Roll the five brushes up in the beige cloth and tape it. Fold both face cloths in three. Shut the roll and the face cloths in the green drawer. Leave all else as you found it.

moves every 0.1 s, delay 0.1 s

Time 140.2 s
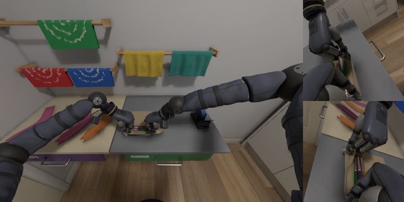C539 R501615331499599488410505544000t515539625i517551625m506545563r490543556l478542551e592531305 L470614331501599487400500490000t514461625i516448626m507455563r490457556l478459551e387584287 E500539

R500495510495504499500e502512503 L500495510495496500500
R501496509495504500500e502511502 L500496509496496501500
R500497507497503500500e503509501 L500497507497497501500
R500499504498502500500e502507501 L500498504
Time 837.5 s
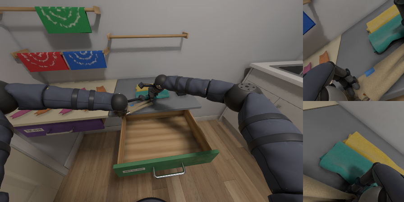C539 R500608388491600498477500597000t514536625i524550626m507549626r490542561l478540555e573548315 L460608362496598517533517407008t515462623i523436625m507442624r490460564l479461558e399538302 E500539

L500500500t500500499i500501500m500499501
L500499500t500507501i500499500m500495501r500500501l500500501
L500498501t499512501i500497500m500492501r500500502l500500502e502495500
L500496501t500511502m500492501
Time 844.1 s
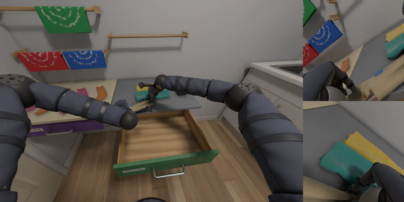C539 R500608388491600498477500597000t514536625i524550626m507549626r490542561l478540555e573548315 L461604356478588543542548423008t515470624i515437625m506457574r490459566l479461560e411538308 E500539

L502502496504498502500
L502502496504498502500
L502502497504498502500
L502502497504497502500
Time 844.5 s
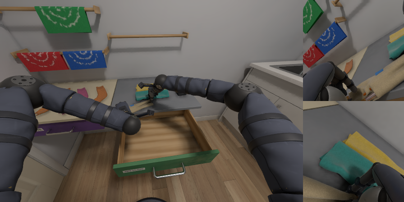C539 R500608388491600498477500597000t514536625i524550626m507549626r490542561l478540555e573548315 L462604354475584548542554427008t515470624i515437625m506457574r490459566l479461560e414540310 E500539

L502502496504497502500
L502502496504498502500
L501502497504498502500
L501502497504498502500
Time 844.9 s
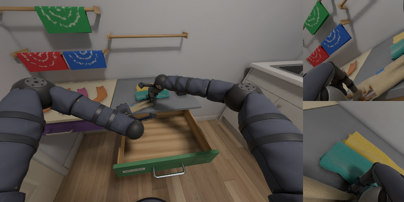C539 R500608388491600498477500597000t514536625i524550626m507549626r490542561l478540555e573548315 L462605353470580552543560432008t515470624i515437625m506457574r490459566l479461560e418542312 E500539

L501502498
L501501499
hold
hold
L500500500
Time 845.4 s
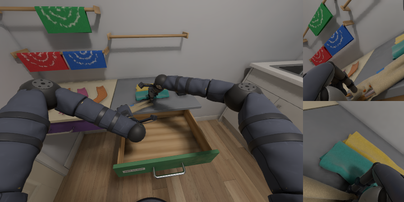C539 R500608388491600498477500597000t514536625i524550626m507549626r490542561l478540555e573548315 L463606352469579553543561434008t515470624i515437625m506457574r490459566l479461560e420543313 E500539

L499501501e503498500
L499503502
L499503502
L498504502
L498505503
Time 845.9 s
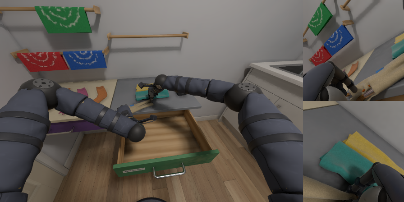C539 R500608388491600498477500597000t514536625i524550626m507549626r490542561l478540555e573548315 L462607353469579553543561434008t515470624i515437625m506457574r490459566l479461560e420543313 E500539

L498505503
L498504503
L498504503
L498504503
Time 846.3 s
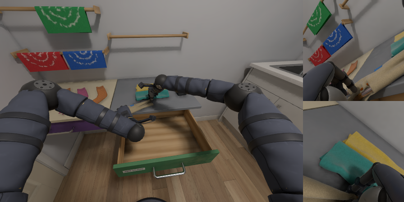C539 R500608388491600498477500597000t514536625i524550626m507549626r490542561l478540555e573548315 L461609354469579553543561434008t515470624i515437625m506457574r490459566l479461560e419545313 E500539

L499503502
L500502501
L500501500
hold
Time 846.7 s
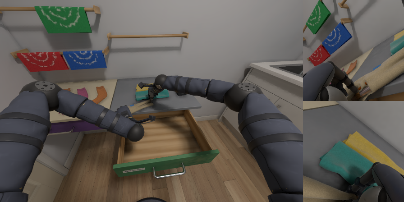C539 R500608388491600498477500597000t514536625i524550626m507549626r490542561l478540555e573548315 L461610355469579553543561434008t515470624i515437625m506457574r490459566l479461560e419545313 E500539

hold
Lt500495500i501505500
hold
Lt500495500i501505500
Lt500495500i500505500
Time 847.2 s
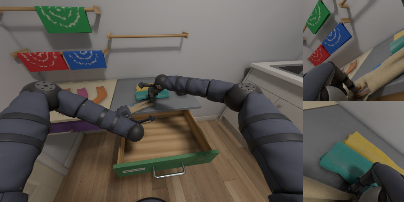C539 R500608388491600498477500597000t514536625i524550626m507549626r490542561l478540555e573548315 L461610355469579553543561434001t515465624i516442626m506457574r490459566l479461560e419545313 E500539

Lt500496500i500505500
Lt500499500i500502500
Lt500493498i501508498m500500499r500500499l500500499
Lt501488496i502512496m500500497r500500497l501500497
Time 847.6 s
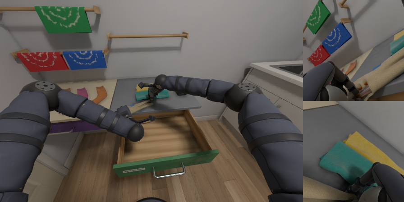C539 R500608388491600498477500597000t514536625i524550626m507549626r490542561l478540555e573548315 L461610355469579553543561434000t515464625i516444626m506457574r490459566l478461559e419545313 E500539

Lt501487496i502513495
Lt501488496m500500497r500500497l501499497
Lm500500497r500500497l501500498
Li502511496m500500497r500500497l500500498
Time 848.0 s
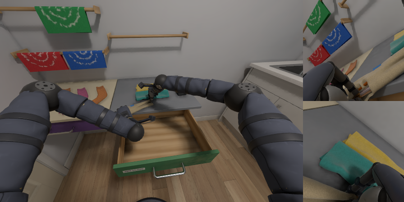C539 R500608388491600498477500597000t514536625i524550626m507549626r490542561l478540555e573548315 L461610355469579553543561434000t515463625i516445626m506456570r490460562l479460556e419545313 E500539

Lm500500497r500500497l500500498
hold
Lm500500497r500499497l500499498
L499500499
Lm500500497l500499498
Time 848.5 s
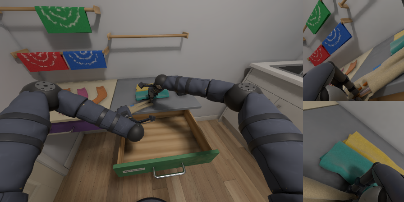C539 R500608388491600498477500597000t514536625i524550626m507549626r490542561l478540555e573548315 L461610355469579553543561434000t515463624i516445626m506456566r490459558l479460553e419545313 E500539

L498500499r499499498
L497500499
L496499498m500499498r500499499l500499499
L496499498
